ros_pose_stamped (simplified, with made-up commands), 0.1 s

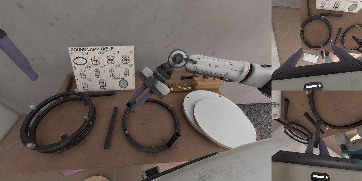R 402 -81 789, -8 69 -72, -91 -34 -23, 19. L 465 271 974, 0 0 -100, 0 -100 0, 128. Base. Head -17 47. Camera 146 -23 1166, 65 -20 -73, -29 -96 0
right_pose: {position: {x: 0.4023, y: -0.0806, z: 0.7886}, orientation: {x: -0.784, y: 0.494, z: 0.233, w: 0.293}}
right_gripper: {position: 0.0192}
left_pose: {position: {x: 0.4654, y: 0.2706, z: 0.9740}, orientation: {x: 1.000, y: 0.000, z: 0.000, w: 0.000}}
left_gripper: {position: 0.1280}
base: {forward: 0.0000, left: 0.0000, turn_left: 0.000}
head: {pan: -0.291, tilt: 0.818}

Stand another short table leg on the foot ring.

right_pose: {position: {x: 0.3688, y: -0.0578, z: 0.7951}, orientation: {x: -0.725, y: 0.520, z: 0.336, w: 0.303}}
right_gripper: {position: 0.0002}
left_pose: {position: {x: 0.4654, y: 0.2707, z: 0.9739}, orientation: {x: 1.000, y: 0.000, z: 0.000, w: 0.000}}
base: {forward: 0.0001, left: 0.0001, turn_left: 0.000}
